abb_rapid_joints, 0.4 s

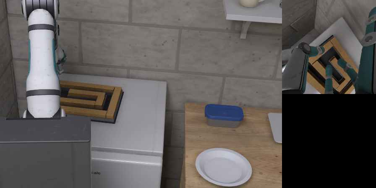R joints -4 33 99 1 22 104, 723 44 1006, 44 3 -90, -17 -98 -12, 44, tips 0 -30 147, 112 -36 130, 18 25 147, -18 24 147, -113 -36 129. Torso joints 731. Base. Camera -1000 -148 2016, 83 -9 -55, -8 -100 5
MoveAbsJ [-3.7,32.8,99.1,0.7,21.6,104.4], vmax, fine, tool0;
g_MoveTo 44.4;
Set_thumb [0.0,-30.2,146.5];
Set_index [111.7,-36.3,130.3];
Set_middle [18.0,24.7,146.9];
Set_ring [-17.7,23.9,146.9];
Set_little [-113.1,-36.3,128.9];
Set_torso [730.8];
Set_base [0.0,0.0,0.0];

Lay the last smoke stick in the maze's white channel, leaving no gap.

Stop;
